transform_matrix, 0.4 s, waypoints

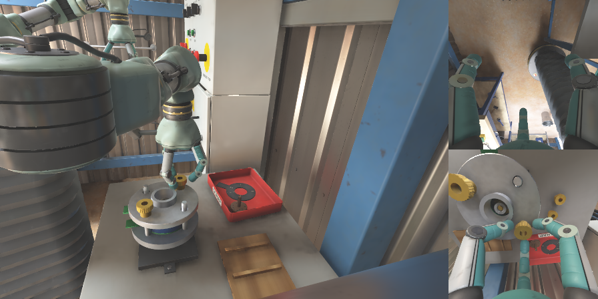R 415 -339 157, 0 0 -100, 79 61 0, 39, tips 0 -27 146, 25 12 146, -22 16 146. L 439 221 329, 0 0 -100, 21 -98 0, 142, tips 0 82 147, 71 -41 147, -71 -41 147. Base. Camera 235 -782 462, 51 74 -43, 84 -54 5
right matrix: -0.612 0.791 0.000 0.415 0.791 0.612 0.000 -0.339 0.000 0.000 -1.000 0.157; gripper: 0.039; thumb: 0.000 -0.027 0.146; index: 0.025 0.012 0.146; middle: -0.022 0.016 0.146
left matrix: 0.978 0.210 -0.001 0.439 0.210 -0.978 0.000 0.221 -0.001 0.000 -1.000 0.329; gripper: 0.142; thumb: 0.000 0.082 0.147; index: 0.071 -0.041 0.147; middle: -0.071 -0.041 0.147
base: 0.000 0.000 0.000

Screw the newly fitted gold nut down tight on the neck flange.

right matrix: -0.613 0.790 -0.001 0.415 0.790 0.613 0.000 -0.339 0.000 -0.001 -1.000 0.163; gripper: 0.043; thumb: 0.000 -0.031 0.147; index: 0.025 0.014 0.147; middle: -0.025 0.015 0.147
left matrix: 0.978 0.209 0.000 0.439 0.209 -0.978 -0.004 0.221 0.000 0.004 -1.000 0.329
